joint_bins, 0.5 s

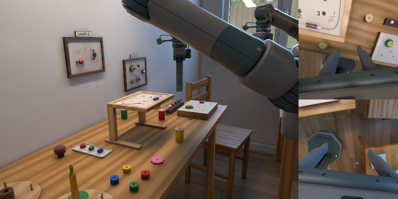R joints 129 68 -89 131 -54 107 -112, 363 -341 247, 0 0 -100, 0 -100 0, 128. L joints 127 31 -110 111 119 -80 109, 517 121 192, 1 0 -100, 60 -80 1, 56. Torso joints 554. Base. Camera -62 858 380, 70 -67 -25, -70 -72 -3

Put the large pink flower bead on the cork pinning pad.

128 128 128 128 128 128 128 255 142 186 118 166 119 114 108 111 128 128 128 128
